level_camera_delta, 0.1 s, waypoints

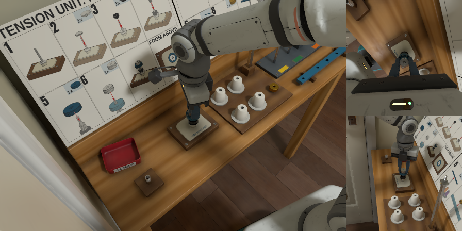R 20 583 452, 0 100 0, -24 0 97, 23. Camera 676, -4 80 60, 100 6 0

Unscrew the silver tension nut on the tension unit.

R500499500499420500490
